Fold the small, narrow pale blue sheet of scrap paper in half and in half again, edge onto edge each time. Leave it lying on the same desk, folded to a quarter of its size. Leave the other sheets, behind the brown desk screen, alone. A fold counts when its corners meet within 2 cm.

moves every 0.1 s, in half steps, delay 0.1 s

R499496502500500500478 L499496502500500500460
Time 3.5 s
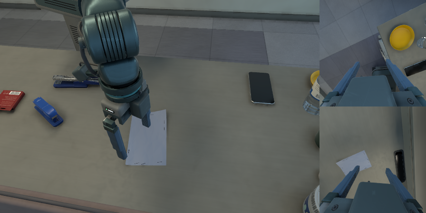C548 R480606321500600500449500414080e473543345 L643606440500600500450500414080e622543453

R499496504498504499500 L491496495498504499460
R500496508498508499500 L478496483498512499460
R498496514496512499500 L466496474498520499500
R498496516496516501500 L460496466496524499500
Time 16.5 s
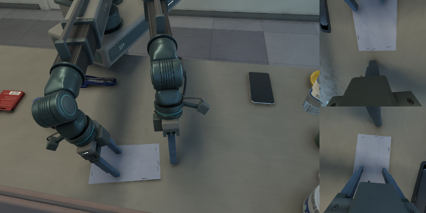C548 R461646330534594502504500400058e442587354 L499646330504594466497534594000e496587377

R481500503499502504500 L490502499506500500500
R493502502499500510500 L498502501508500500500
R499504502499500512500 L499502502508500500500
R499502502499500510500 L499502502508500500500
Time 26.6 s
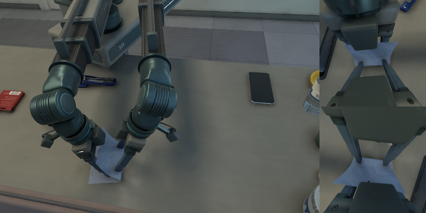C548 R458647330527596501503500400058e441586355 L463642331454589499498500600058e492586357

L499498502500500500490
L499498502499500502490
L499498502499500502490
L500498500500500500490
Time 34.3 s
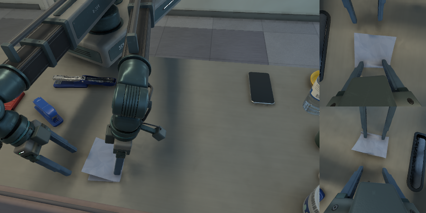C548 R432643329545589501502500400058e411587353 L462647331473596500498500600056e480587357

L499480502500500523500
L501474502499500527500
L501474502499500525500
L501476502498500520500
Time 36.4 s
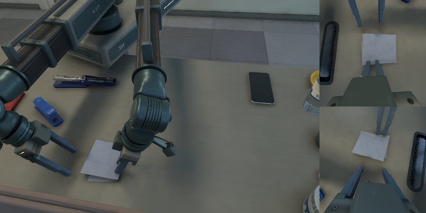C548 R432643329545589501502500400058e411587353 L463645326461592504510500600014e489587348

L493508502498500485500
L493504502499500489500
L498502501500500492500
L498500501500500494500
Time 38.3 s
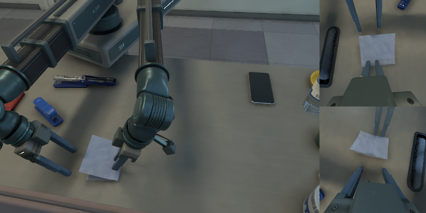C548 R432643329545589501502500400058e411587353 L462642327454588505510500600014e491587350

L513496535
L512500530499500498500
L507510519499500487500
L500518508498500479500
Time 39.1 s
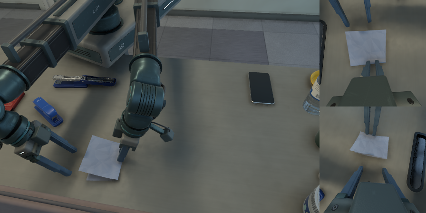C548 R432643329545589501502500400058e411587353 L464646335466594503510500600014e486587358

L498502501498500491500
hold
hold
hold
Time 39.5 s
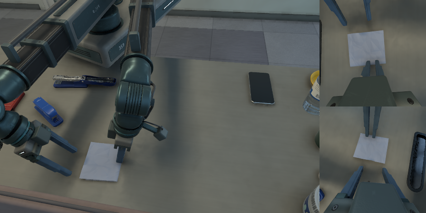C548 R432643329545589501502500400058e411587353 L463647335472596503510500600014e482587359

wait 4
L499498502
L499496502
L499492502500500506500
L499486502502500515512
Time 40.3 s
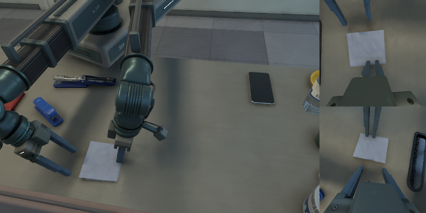C548 R432643329545589501502500400058e411587353 L463647335472596503510500600014e482587359

L500482500503500519500
L497478497502500521531
L495478496500500521500
L495480495501500517535
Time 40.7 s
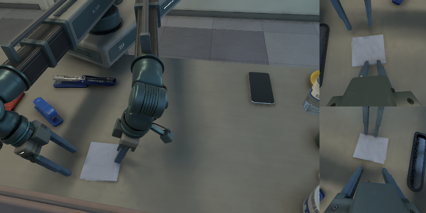C548 R432643329545589501502500400058e411587353 L462644334458591504510500600031e488587357

L496488493
L494496490499500502513
L496500493499500498500
L497502495500500494500
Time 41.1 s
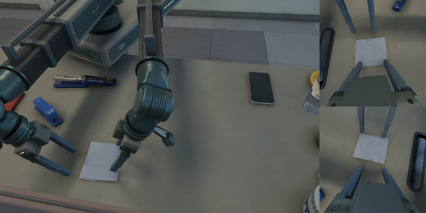C548 R432643329545589501502500400058e411587353 L461642332454588505510500600065e491587355

L497508497499500489500
L498512499497500482500
L499514502497500481500
L497512503499500481500
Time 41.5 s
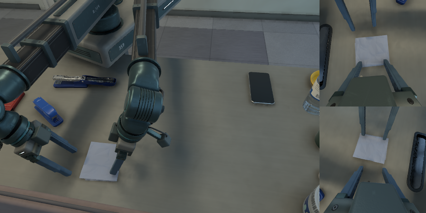C548 R432643329545589501502500400058e411587353 L461645332462593504510500600065e486587355

L499508502498500485500
L501504502499500489500
L499500502
L499498502499500498500
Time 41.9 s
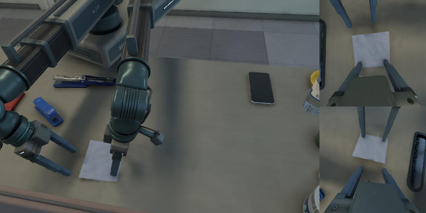C548 R432643329545589501502500400058e411587353 L461647332472596503510500600065e480587355

hold
hold
hold
L499498502500500500500
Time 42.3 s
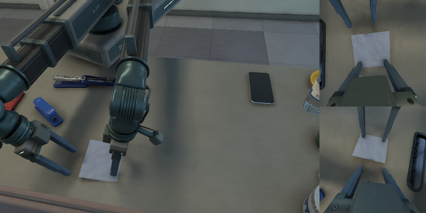C548 R432643329545589501502500400058e411587353 L461647332473596503510500600065e479587355

hold
R500496500 L501498502500494500500
R498496499501500498500 L503498505500488500500
R496496501 L506498508500478500500
R496494501501500498500 L509498511500470500500
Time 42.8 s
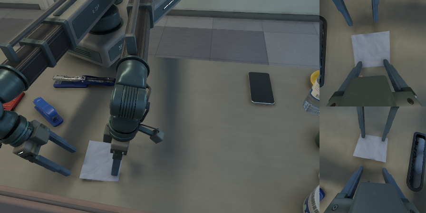C548 R431642329546589501502500400058e410587353 L461647332473596501504500600065e480587356

R498494501499500496500 L512498516500462500500
R498494501 L512498518500458500500
R498496501501500498500 L512498518500456500500
R498496501501500498500 L510498515500454500500
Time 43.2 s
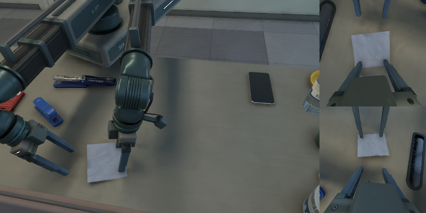C548 R430642329548588501502500400058e409587353 L463647335473596493476500597065e481587363

L508498515501452498500
L508498515502452499500
R500498500 L506498514502454501500
L504498514500454500500
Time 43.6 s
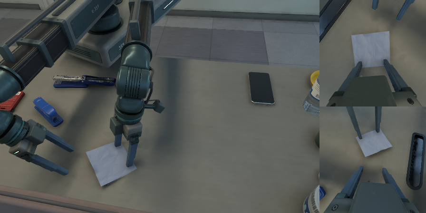C548 R430642329549587501502500400058e408587353 L465647337477596485445500583065e481587371

L504498514500454500500
L503498513502454501500
L501498511502454501500
L501498511500452500500
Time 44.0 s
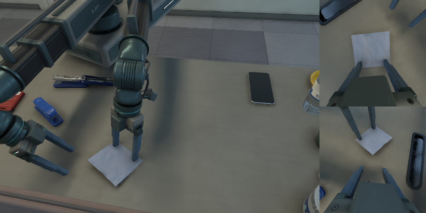C548 R430642329549587501502500400058e408587353 L466647339483596479423500564065e478587377

L500498508500452500500
L498498506502454501500
L499498504502452501500
L499498504500454500500
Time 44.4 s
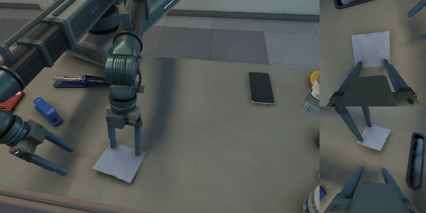C548 R430642329549587501502500400058e408587353 L466647340492596474405500530065e474587381

L499498504500460500500
L499498502500466500500
L500498500500474500500
L498498499500480500500
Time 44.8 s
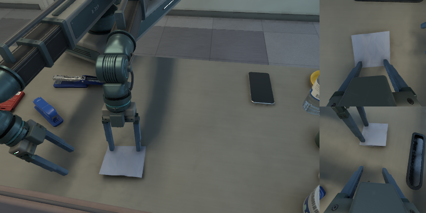C548 R430642329549587501502500400058e408587353 L466647341499596473400500503065e470587383

hold
hold
hold
R506496502501500498500 L500492500490500499500
R514494502499500496500 L499484502480502498490
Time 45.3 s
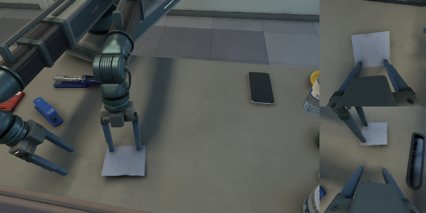C548 R430642329549587501502500400058e408587353 L466647341501596473400500497065e468587383

R522488504500500494500 L501478504474506497490
R527486506500500492500 L503474505474510495490
R532486503500500492500 L505476504477514493467
R534488503500500494500 L508478502484520491465
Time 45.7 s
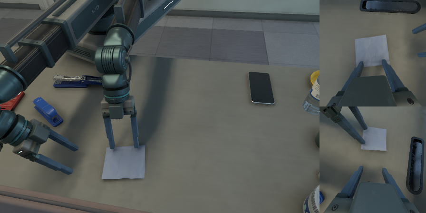C548 R434640330552585501502500400058e409587353 L466644341502590457400502501055e468587393

R534490503499500496500 L515486500492528485500
R532492503 L521494500497536481460
R532494503501500498500 L531498500501544475460
R537494502501500498500 L541500501502552469466
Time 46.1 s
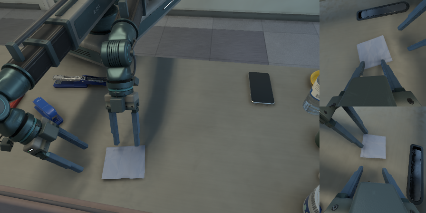C548 R441639330555583501502500400058e414587354 L469641341501587450403513521042e471587397

R537494502 L545500502503560466500
R535496502 L547500503504564464490
R537498502 L545500502504564464500
R539500503499500502500 L541500501503562466495
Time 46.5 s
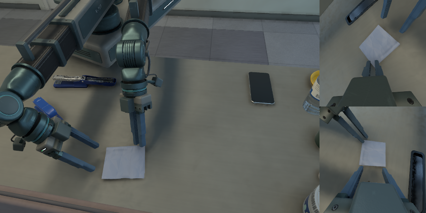C548 R449639330556583501502500400058e420587354 L478642341501588452427534559005e479587397

R536504504498500506500 L531502502504558470500
R528508504500500508500 L522502502506552473500
R516512502500500515500 L510506501509546476500
R506518502499500518500 L499510502515540477500
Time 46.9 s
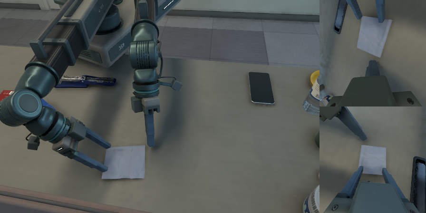C548 R457640330552585501502500400058e428587355 L485643341501589454468543584000e485587395

R502518501498500522500 L496512501520532481500
R501518502500500523500 L494512500521524485500
R499514502498500520500 L496510501517514492500
R499508502500500516500 L499506504513504497500
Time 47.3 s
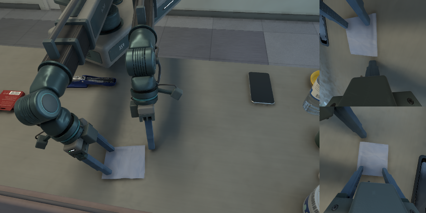C548 R458645330538592501502500400058e436587355 L485646341504594466496534594000e483587388

R499504502501500513500 L499502504510500501500
R499502502499500510500 L499500502508500502500
L499500502
hold
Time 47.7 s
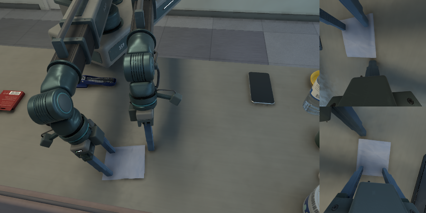C548 R458647330529596501502500400058e440586355 L485647341504596473498527596000e483586383

hold
hold
R500500500
R500500500499500502500
hold
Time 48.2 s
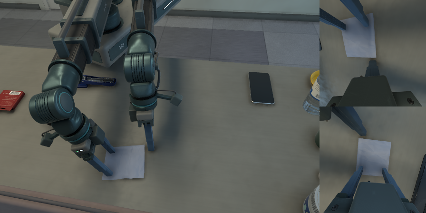C548 R457647330528596500502500400058e441587355 L485647341504596474498526596000e483587383

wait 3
L499498502500498500500
hold
hold
L494498500501500498500
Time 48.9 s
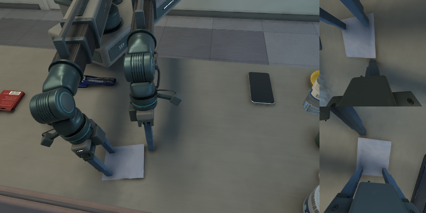C548 R457647330527596500502500400058e441587355 L485647341504596473498527596000e483587383

L489498501
L481498501
L473498499499500502500
L469498498
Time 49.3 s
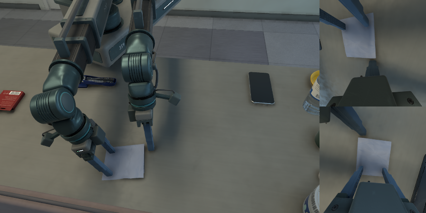C548 R457647330527596500502500400058e441587355 L484647341506596474498527596000e482587383

R502498501 L475498499
L485498500498500508500
L488496499496502515500
L498496499495502517500
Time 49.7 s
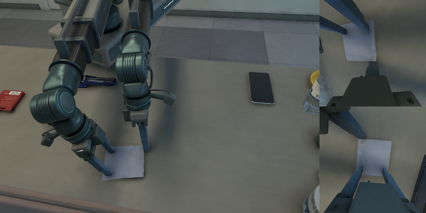C548 R457647330527596500502500400058e441587355 L481647341504596473498527596000e479587383

L502496501496502520500
R500498500 L500496500500502523500
L500494500504504524500
L500494500507504527500
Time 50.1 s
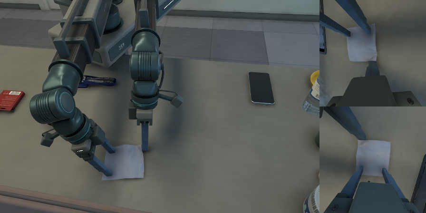C548 R457647330528596500502500400058e441587355 L480646341490595472496528596000e487587384

L500490500510504530500
L498486501512506530500
L496484501514506531500
L494484500516506525500
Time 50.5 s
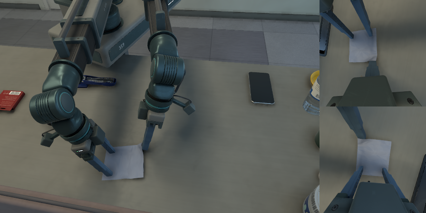C548 R457647330528596500502500400058e441587355 L480645341469593479494520598000e498587379

R502498501 L492486500515506521500
L492488500513504514500
L494490500510502509500
L496494501507502504500
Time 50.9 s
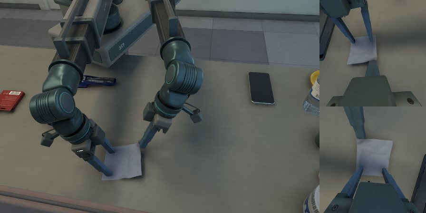C548 R457647330528596500502500400058e441587355 L478642341454588490495508600000e505587372

hold
hold
hold
hold
L498494501503500505500
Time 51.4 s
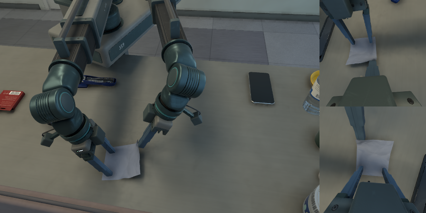C548 R457647330528596500502500400058e441587355 L478642341452587494496505600000e505587370

L494488500504502509500
L492486500505502512500
L489484501507502512500
L490486499505502512500
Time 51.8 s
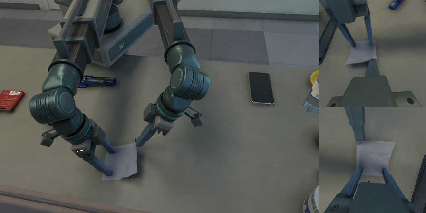C548 R457647330528596500502500400058e441587355 L476639341446584497497502600000e507587368

L490488499502500509500
L489490501500500506500
L489492501499500504500
L488494499
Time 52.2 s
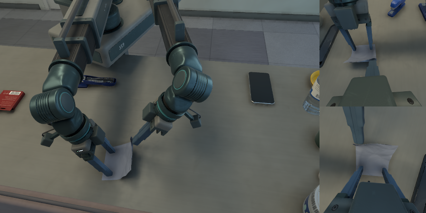C548 R457647330528596500502500400058e441587355 L474637341441581498497500600000e508587367

L490496499499500502500
L494498500
hold
hold
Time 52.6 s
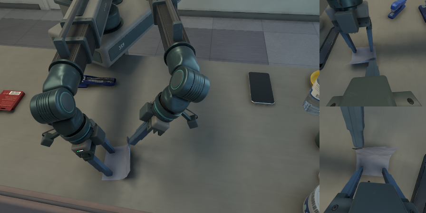C548 R457647330527596500502500400058e441587355 L472637341440580498497500600000e507587367

hold
L496498501500500500500
L491500502
L485500500501500498500
L483502501
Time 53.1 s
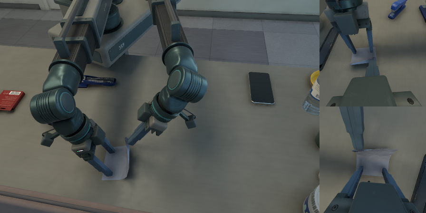C548 R457647330527596500502500400058e441586355 L471637341441581498497500600000e506586367

L481504501499500496500
L481504501499500496500
L483504501499500496500
L487504501501500496500
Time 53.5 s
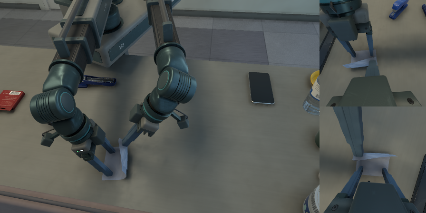C548 R457647330527596500502500400058e441586355 L467638340443582498497500600000e501586367

L494502500
hold
hold
hold
L496500501499500498500
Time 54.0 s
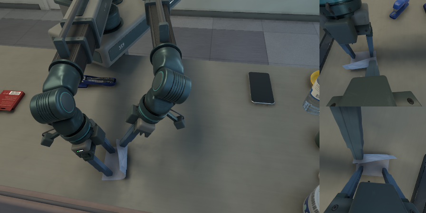C548 R457647330527596500502500400058e441587355 L465639341445583499497500600000e498587366

L491502502
L487502501501500496500
L487504501501500496500
R500494500500498494500 L489504501499500496500
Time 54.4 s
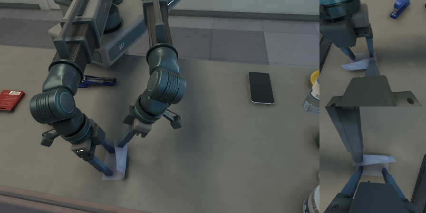C548 R457647330528596500502500400058e441587355 L463640340446584499497500600000e496587366

R498490499499498487500 L493502502499500496500
R489484501500500484500 L495502503501500496500
R479480502501500482500 L495500503499500496500
R466480501500500484500 L493504502500500494500
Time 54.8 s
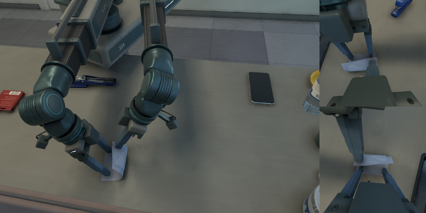C548 R456645330537593501502500400058e436587355 L462641340449586499497500600000e493587367

R456482500500500485500 L491506504501500490500
R450484500501500488500 L491506502501500490500
R448486500501500490500 L493504502500500492500
R454490502500500494500
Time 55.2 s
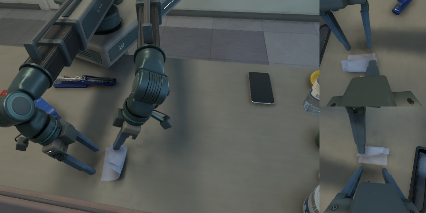C548 R447643330545589501502500400058e424587354 L460643341454589499497500600000e489587367

R458492501
R466494501501500498500 L499496502
R477494502
R489496501
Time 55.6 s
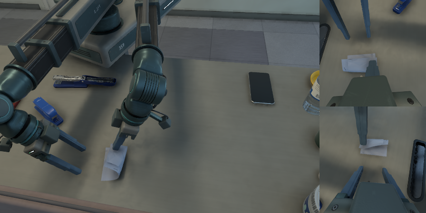C548 R438642330549587501502500400058e415587353 L460643341456590499497500600000e488587367

R498496501
hold
R499496502
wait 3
R499496502
hold
hold
L499502502499500496500
L498506501499500489500
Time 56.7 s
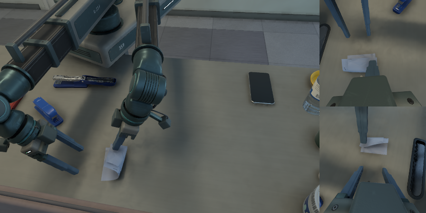C548 R437642330549587501502500400058e413587353 L460643341456590499497500600000e488587367

L496508501500500485500
L495510503500500484500
L498508501500500485500
L499504502501500488500
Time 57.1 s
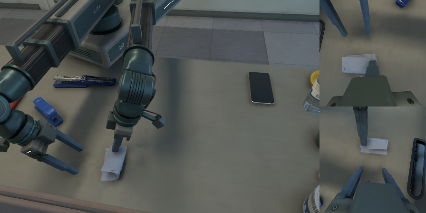C548 R437642330549587501502500400058e413587353 L459646341466594499497500600000e482587367

L499502502
hold
hold
L499498502498500499500
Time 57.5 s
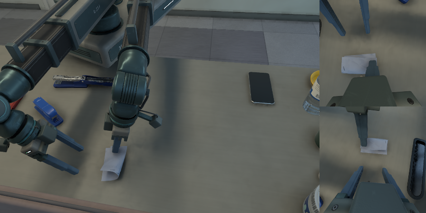C548 R437642330549587501502500400058e413587353 L459647341470595499497500600000e479587366

L499496502
L499492502500500506500
L502486501500500515500
L502482501499500518500
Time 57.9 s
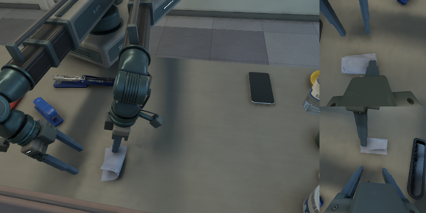C548 R437642330549587501502500400058e413587353 L459646341467594499497500600000e480587367

L503478503500500523500
L506474502499500525500
L508472502499500525500
L508474502498500520500
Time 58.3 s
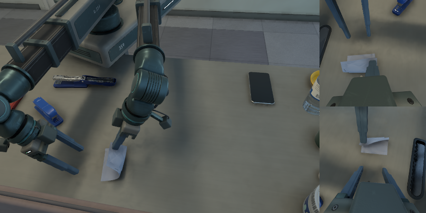C548 R437642330549587501502500400058e413587353 L460642341452588499497500600000e488587367

L508476502500500516500
L504484501499500510500
hold
L499496502
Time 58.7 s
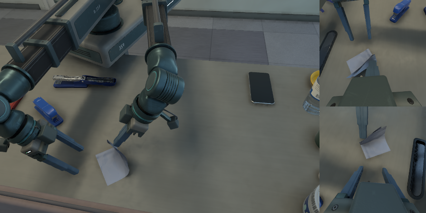C548 R437642330549587501502500400058e413587353 L461639341443582498497500600000e495587367

hold
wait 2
R504496499498486499500
R510498494498470501500
R515500490499454502500
